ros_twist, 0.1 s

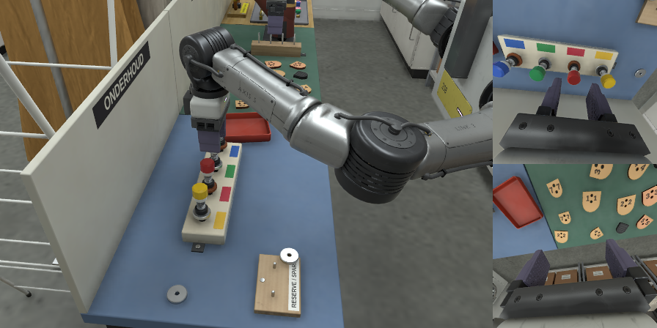R 528 -227 241, 0 0 -100, 0 -100 0, 94. L 624 262 173, -1 0 -100, 5 100 0, 44. Camera 497 900 608, 8 -79 -61, -99 -10 1

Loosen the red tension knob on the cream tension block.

right_twist: {linear: {x: 0.000, y: 0.000, z: 0.000}, angular: {x: 0.00, y: 0.00, z: 0.00}}
right_gripper: {position: 0.094}
left_twist: {linear: {x: 0.034, y: 0.005, z: -0.036}, angular: {x: 0.00, y: -0.06, z: -0.65}}
left_gripper: {position: 0.044}
